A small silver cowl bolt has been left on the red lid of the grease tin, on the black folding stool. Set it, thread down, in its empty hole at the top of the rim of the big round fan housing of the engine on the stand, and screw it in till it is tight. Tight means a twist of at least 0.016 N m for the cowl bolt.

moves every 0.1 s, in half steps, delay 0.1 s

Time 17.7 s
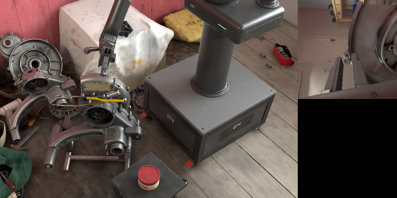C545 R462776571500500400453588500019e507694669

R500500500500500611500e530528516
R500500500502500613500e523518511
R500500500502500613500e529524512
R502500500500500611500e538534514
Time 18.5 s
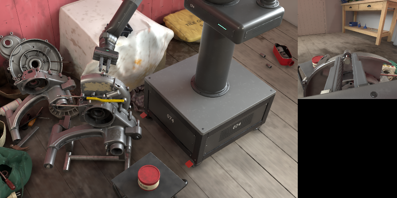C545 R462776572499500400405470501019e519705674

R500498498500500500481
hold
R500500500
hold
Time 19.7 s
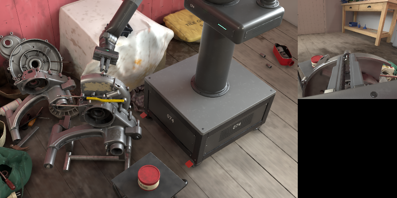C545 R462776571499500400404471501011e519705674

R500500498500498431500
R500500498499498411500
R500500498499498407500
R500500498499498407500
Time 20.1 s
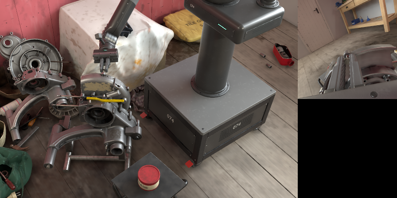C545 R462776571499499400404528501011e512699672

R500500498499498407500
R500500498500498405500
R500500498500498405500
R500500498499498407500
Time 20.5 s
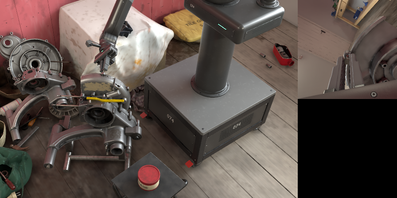C545 R462776571499499400445584500011e505693668

R500498498499498407500
R500498498499498407500
R500498498499498407500
R500498498499498407500
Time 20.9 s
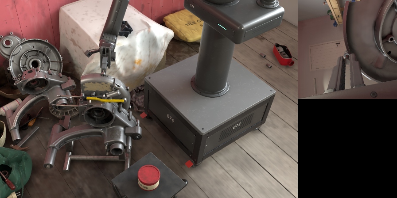C545 R462776572499500400511599500011e499687663

R500498498499498407500
R500498498497498407500
R500498498497498407500
R500496498499498407500
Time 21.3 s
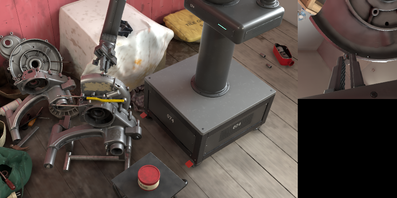C545 R462776572499500400573569499011e493684656

R500496498499498407500
R500496498497500407500
R500496498497500407500
R500496500497498407500
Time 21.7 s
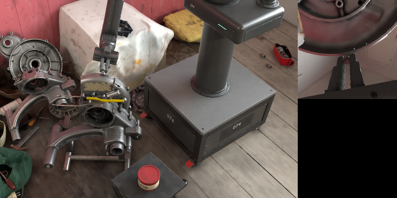C545 R462776572499500400600506499011e489681651

R500496500497498407500
R498496498499498407500
R498496498499500407500
R498496498497500407500
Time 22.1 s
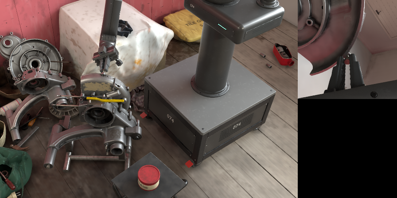C545 R462776572499501400580441499011e486679645

R498496500497500407500
R498496500499498407500
R498496500499498407500
R498498500497500407500
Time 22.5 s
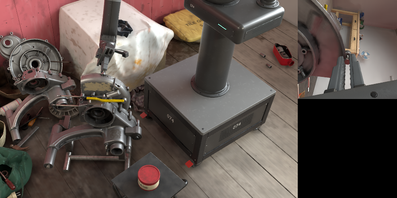C545 R462776572500501400524403499011e484677640

R498498498497500407500
R498498500499500407500
R498498500500500405500
R498498498500500405500
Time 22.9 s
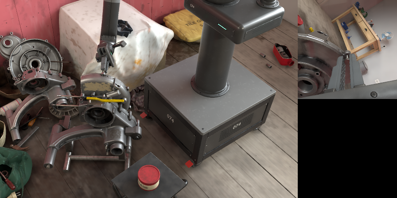C545 R462776572499500400455411500011e482677636

R498498498499498409500
R498498500498498415500
R498498500499500423500
R498500498499500439500
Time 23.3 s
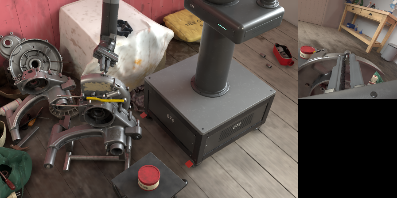C545 R462776572499500400411455501011e481676633

R498500498498500459500
R498500498499500480500
hold
hold
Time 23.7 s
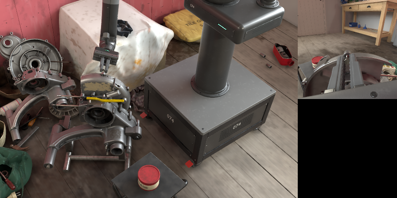C545 R462776572499500400404472501011e481677632

R500500500500500500513
hold
hold
hold
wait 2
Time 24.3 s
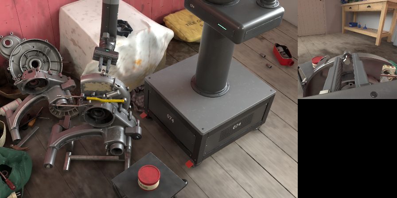C545 R462776572499500400404472501024e481677632

hold
R501500510
R501498524
R499498546
R500500567
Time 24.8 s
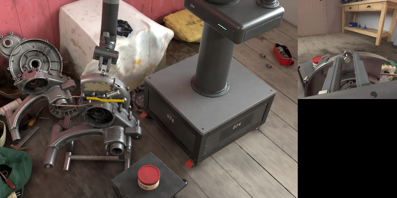C545 R462776575499500400404472501024e482677634

R501500577
R500500573
R501500551
R501500520
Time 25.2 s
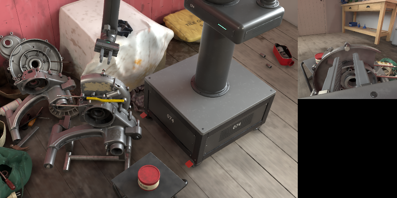C545 R462776590499500400404472501024e484678641

hold
hold
hold
hold
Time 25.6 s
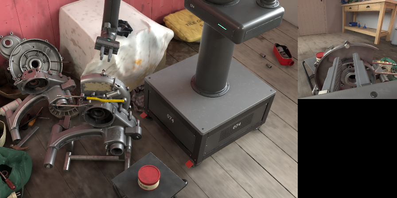C545 R462776592499500400404472501024e484678641

hold
hold
hold
hold
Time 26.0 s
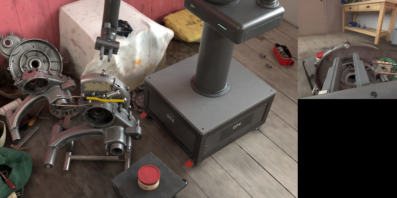C545 R462776592499500400404472501024e484678641

hold
hold
hold
hold
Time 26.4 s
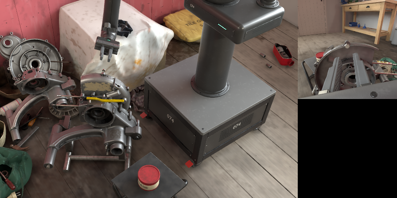C545 R462776592499500400404472501024e484678641

done
